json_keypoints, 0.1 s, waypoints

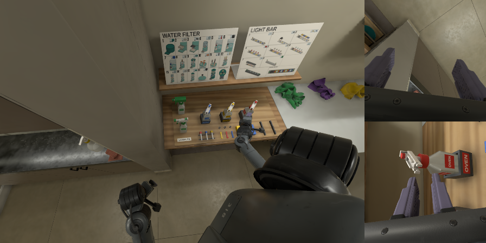R 121 -680 1060, 11 -91 -41, -50 31 -81, 23. L 310 91 1148, 0 0 -100, 0 100 0, 94. Base. Head -50 65. Camera 199 -47 1886, 28 -33 -90, -77 -64 0
{"right": {"points": [107.8, -571.8, 1109.3, 131.9, -687.2, 1077.8, 110.3, -673.8, 1042.5]}, "left": {"points": [309.7, 90.9, 1268.2, 309.6, 148.0, 1148.2, 309.6, 34.0, 1148.2]}, "base": [0.0, 0.0, 0.000], "head": [-0.872, 1.126]}

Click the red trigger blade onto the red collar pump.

{"right": {"points": [98.9, -537.5, 1079.1, 129.8, -646.9, 1034.8, 128.1, -623.8, 998.0]}, "left": {"points": [309.6, 90.7, 1268.2, 309.6, 147.7, 1148.2, 309.6, 33.7, 1148.2]}, "base": [0.4, 0.4, 0.000], "head": [-0.867, 1.126]}
